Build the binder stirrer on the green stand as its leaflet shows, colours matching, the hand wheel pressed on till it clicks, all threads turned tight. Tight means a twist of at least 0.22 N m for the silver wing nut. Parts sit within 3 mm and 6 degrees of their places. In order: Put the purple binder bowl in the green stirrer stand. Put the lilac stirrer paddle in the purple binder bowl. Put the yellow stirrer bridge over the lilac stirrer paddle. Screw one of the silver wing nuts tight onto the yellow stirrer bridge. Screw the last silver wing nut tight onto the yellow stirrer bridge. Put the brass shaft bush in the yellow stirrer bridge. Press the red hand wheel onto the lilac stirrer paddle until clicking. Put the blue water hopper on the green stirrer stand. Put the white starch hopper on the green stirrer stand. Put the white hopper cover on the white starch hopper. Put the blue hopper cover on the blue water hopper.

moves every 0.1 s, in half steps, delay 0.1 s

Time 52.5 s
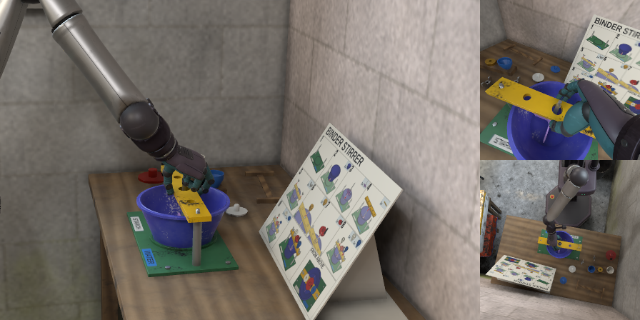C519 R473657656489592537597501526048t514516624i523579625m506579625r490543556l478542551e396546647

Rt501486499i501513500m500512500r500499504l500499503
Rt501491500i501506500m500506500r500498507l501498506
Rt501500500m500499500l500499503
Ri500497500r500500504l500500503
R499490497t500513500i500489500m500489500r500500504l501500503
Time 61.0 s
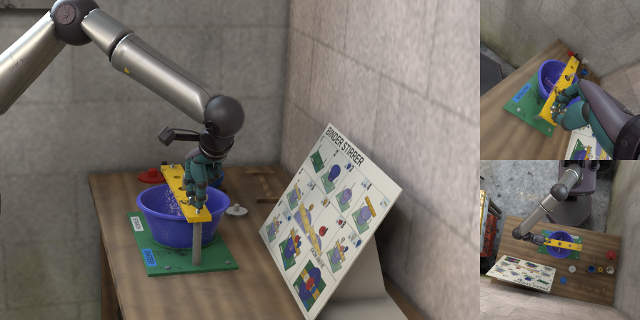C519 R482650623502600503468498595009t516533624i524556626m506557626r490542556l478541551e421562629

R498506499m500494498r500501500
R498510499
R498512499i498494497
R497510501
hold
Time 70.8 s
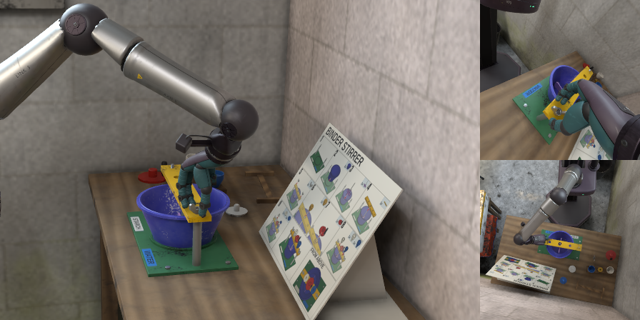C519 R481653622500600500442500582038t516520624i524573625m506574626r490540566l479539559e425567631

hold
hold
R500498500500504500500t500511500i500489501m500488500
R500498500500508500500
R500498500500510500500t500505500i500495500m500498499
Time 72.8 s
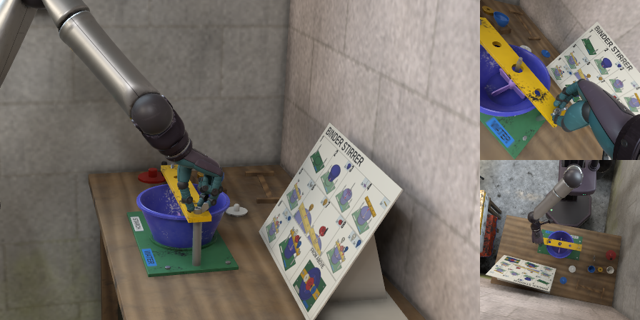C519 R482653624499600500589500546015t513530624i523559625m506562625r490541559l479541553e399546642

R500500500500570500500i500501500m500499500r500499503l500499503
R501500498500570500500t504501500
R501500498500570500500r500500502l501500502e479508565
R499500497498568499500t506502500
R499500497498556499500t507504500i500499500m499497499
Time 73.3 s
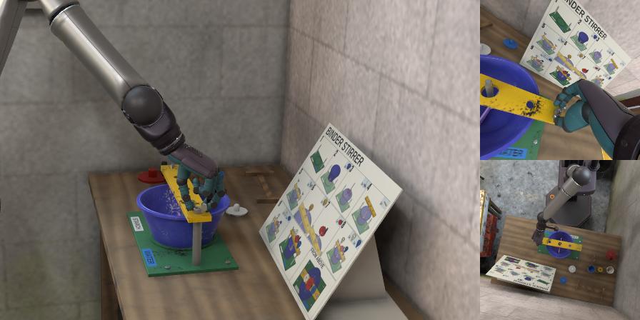C519 R483653625500600501600500496018t509529624i523560625m507564626r490541563l479540557e393546653

R499500497498542499500t507505500i500500499m499496499r500500499l500500499
R498502495500532500500
R498502495500526500500i500501500
R498502495499526502500t508504500
R498502495499524502500
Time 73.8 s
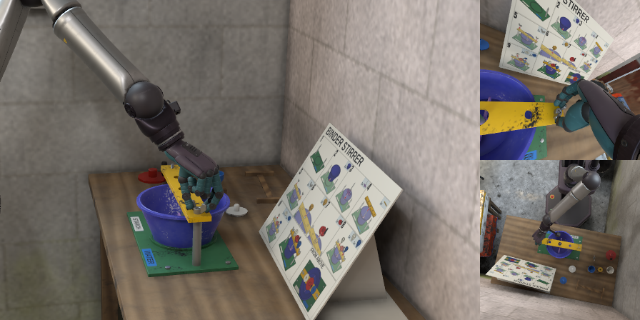C519 R483652625500600501596500472018t506530624i523560625m508565626r491541562l479540556e392551665

R498502495499526502500
R498502495500526500500t509503500m498496499
R498502495500526500500t510503500r499500501l500500501
R498502495499526502500i500501500
R496502494499526502500t511503500
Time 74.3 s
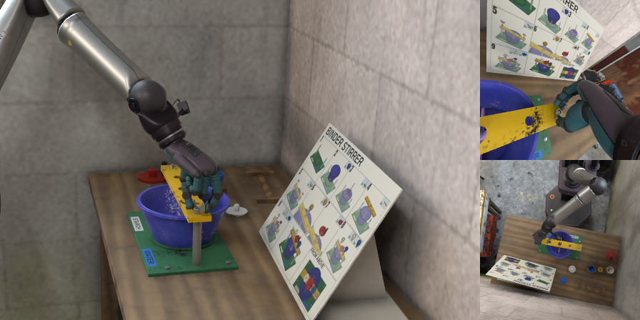C519 R483652625501600501590500456018t504529624i523560625m508565626r490541563l479540557e392558676

R499500497500500500500r500500501
hold
Ri500499500
hold
hold
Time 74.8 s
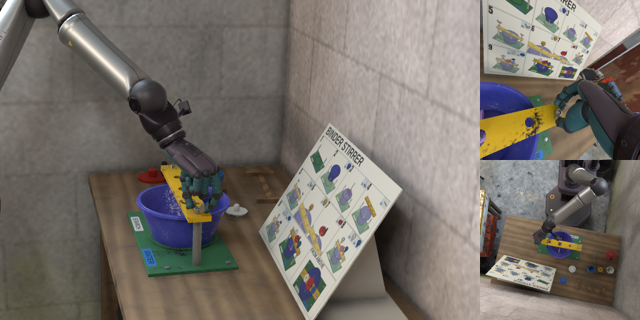C519 R483652625501600501590499457018t505529623i523561625m508564626r490541563l478540557e392558675

R496498498500482500500
R496498498500466500500t510502501i500502501m499498499
R496496498502468501500t510497501i500507501m499503499r500500501l500500501
R499496497500482500500t508493501i500511500m499507499r500500502l500500502
Rt507492500i500510499m499508499
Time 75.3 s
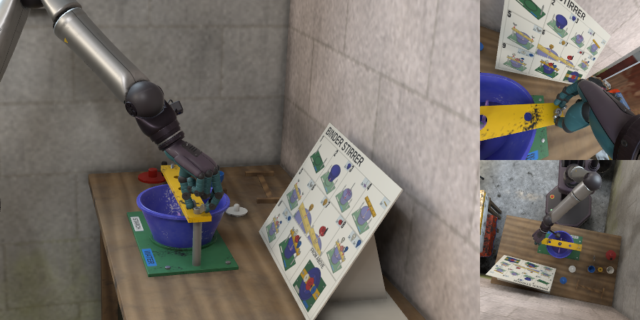C519 R483652624501600501596500472026t510526624i523566626m507567626r490541564l478540558e392550663

Rt506493500i500507500m499507500r500500502
R497500501t505496500
Rt505497500m500501500l501499501
R498490499t504500500
R499470497
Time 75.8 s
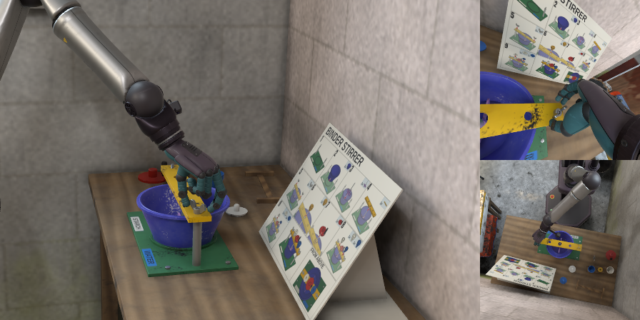C519 R483652625501600501596499473040t517518624i523573626m506574625r490541566l479539560e392550663

R509456504504494500500t499502500
R522454513512484499500e497486474
R533464536521470497500t497502500e509480444
R536478567531454495500e520478427
R528490598538442496500
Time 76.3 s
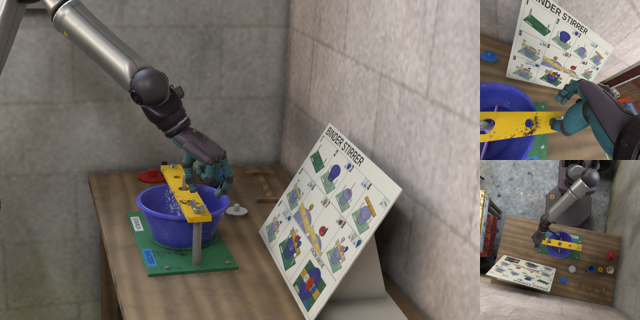C519 R488645631501599511599501487038t515520624i523573626m506573625r490541566l479539560e392547657

R516500617543434499500
R506512625543430503500
R496522627541426507500
R491528629535424510500e578548491
R485532631528420511500e581558504
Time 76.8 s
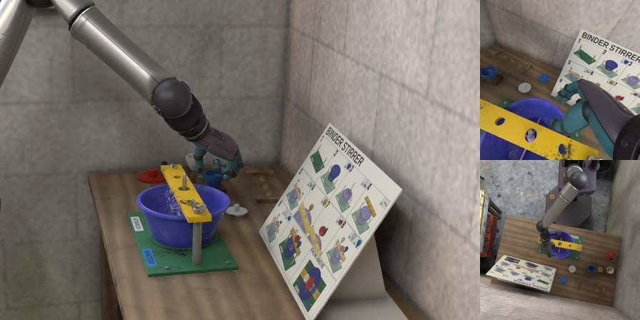C519 R489647658485592536593501538038t515521624i523573626m506573625r490541566l479539560e403550648

R483534634520418510500e576566517
R480536637512416508500e570572525
R477536638504416502500e558572537
R476536640498418495500e545572549
R473536638494420486500e532566558
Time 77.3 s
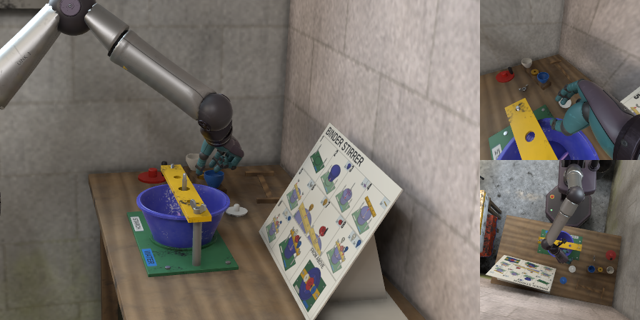C519 R484654687461589524553500585038t515521624i523573626m506573625r490541566l479539560e417565654

R471536637493422479500e518560564
R465538632492424471500e505552567
R460540627495426464500e494544566
R453546619498428459500e485532564
R445552609503432457500e476522559
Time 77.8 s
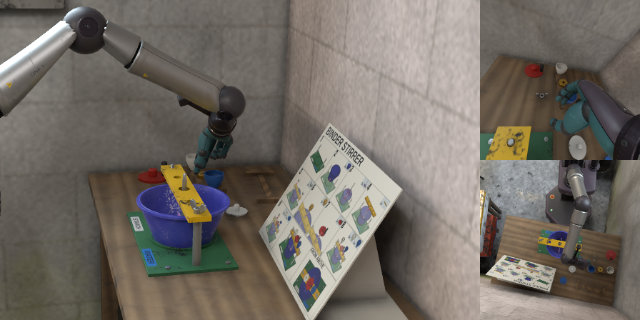C519 R477664714474597500499500600038t515521624i523573626m506573625r490541566l479539560e417575668

R438556586506438461500
R437556561508450466500
R447548532506462474500
R463538513506476483500
R477526502504486491500
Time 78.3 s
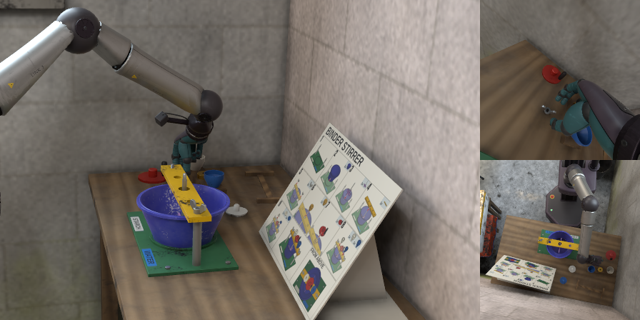C519 R466675727498600499464501593038t515521624i523573626m506573625r490541566l479539560e412576675

R489514499
hold
hold
hold
R500514496t500504500i500497500m500498500
R501530494501502498500t501514497i500492498m500494498r500500498l500501498
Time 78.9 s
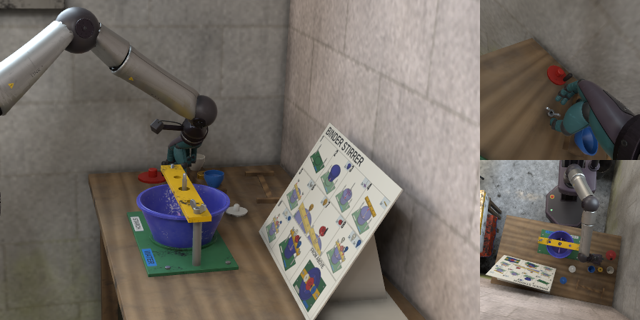C519 R465677727500600500461500592037t515521624i523573626m506573625r490541566l479539560e412576675

R501540494t501506499i500496499m500497499r500500499l500500499
R500536496t501515496i499492498m500492498r500500498l500500498
R499522497500500500500t500493501i500503501m500501501r500500501l500500501
R499510497t499493502
Rt499489503
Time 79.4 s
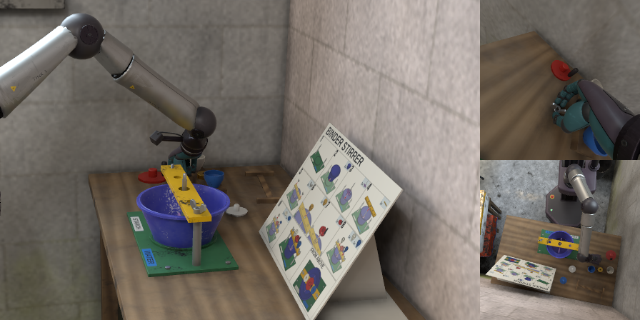C519 R465684727500600500462500592026t515528623i523569625m506569624r490540565l479539559e414579676

Rt500496501m500502501
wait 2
R498498499t500506500i500495500m500495500
R497498501
Ri500495500m500495500
Rt500505500i500495500m500495500
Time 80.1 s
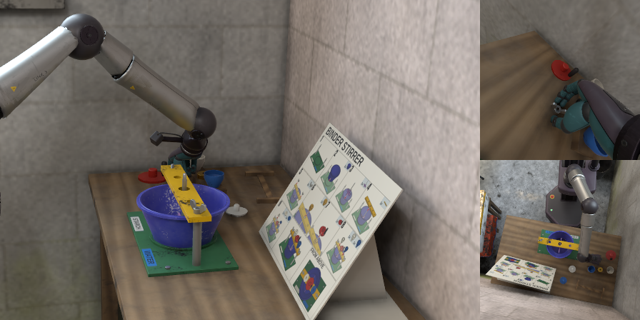C519 R465684727500600500462500592023t515528624i523566625m506566625r490541566l478539559e414579676

Rt500504500i500495500m500495500
Rt500504500i500495500m500495500
Rt500504500i500495500m500495500
Rt500505500i500495500m500494500
Rt500501499i500499499m500499499
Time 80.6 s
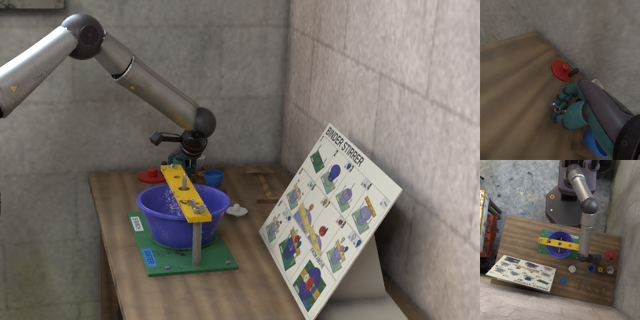C519 R465684727500600500462500592012t515533625i524560626m506560626r490541566l478539559e414579676

Rt500506498i500498499m500498498r500500499
R499486497t501511496i499497498m500496497r500500497l500500497
R500464496t501513496i499495498m500494497l501500497e488484501
R499436488r500500497
R499410475500502500500t500507498i500497499m499496498r500500497l501501498
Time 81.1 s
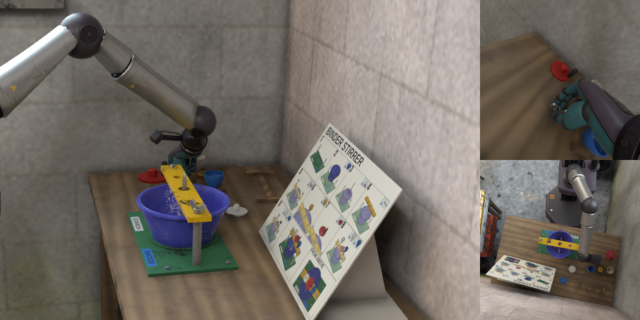C519 R465681727500600500462500592010t515534624i524559625m507560625r490541563l479539557e413576675

R496398454l501501498
R497392434r500500497l500500498
R494398417500502500500r500500497l500500498e466432457
R496406404e466436455
R494416399499502502500t501509497i499496499m500495498r500501497l500501498
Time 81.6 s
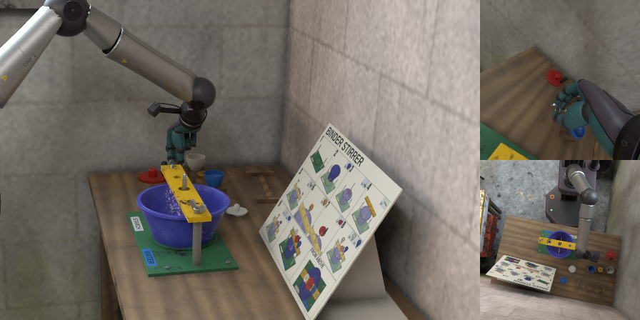C519 R465660715501600500463500593010t515534624i524559625m506560625r490540559l479540554e406561667

R494426395499502502500t501510497m500494498l500501498
R493442401499502502500t501511497
R495462411i499495499r500501499l500501499
R496488431l500501499
R497512456t500507498i499497499m500495498r499501499
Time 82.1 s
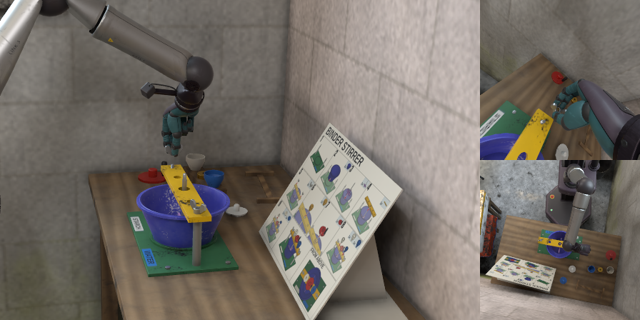C519 R464647695500600500465500594010t515534624i524559625m506560625r490542557l478542551e401553657

R498522477r499501499
hold
Rt501507498r500501500
R499500497
hold
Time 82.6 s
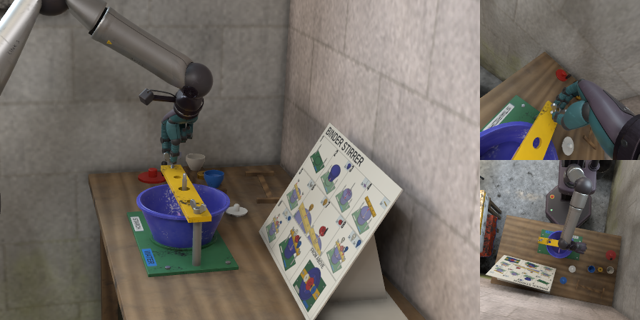C519 R464650691500600500464500593010t515534624i524559625m506560625r490543556l478542551e403553656

hold
R499500497501502498500
R496500494504502493500
R497500492506500492500
hold
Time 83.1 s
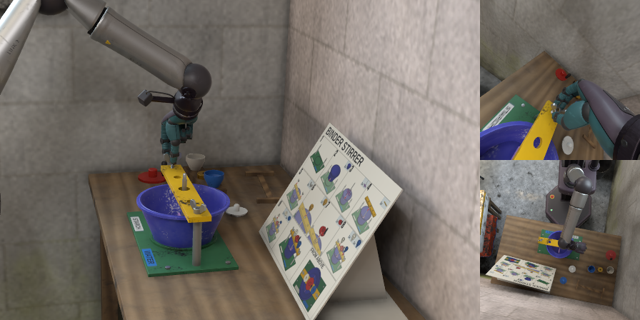C519 R464650690503600501465500594010t516534624i524559625m506560625r490543556l478542551e402552656

R500502496
R499506497
R499510497e502506510
R499512497
R498510499
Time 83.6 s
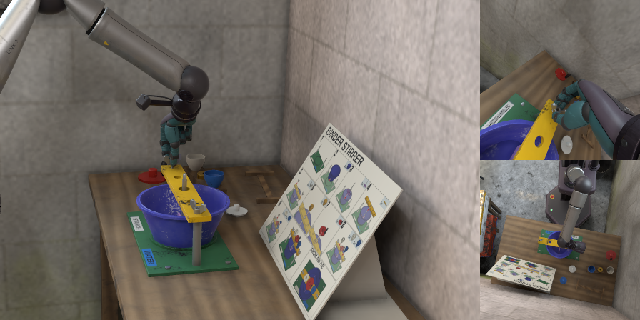C519 R464652690503600502465499594010t516534624i524559625m506560625r490543556l478542551e402553656

hold
hold
R498502499500546500500t500510497i499496499
R498502499500594500500t500511497i499495499m500494498
R496500500500630500500e411448495
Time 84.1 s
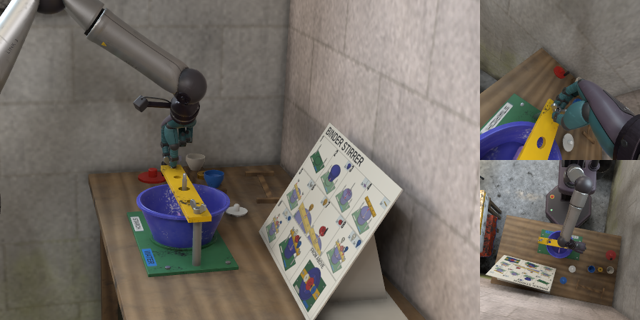C519 R464653690504600502486499599010t515534624i523558625m506559625r490543556l478542551e398550656

R496500500500638500500
R497502501500632500500t503511497
R498502499498624499500
R498502499498598499500
R498500499499560497500
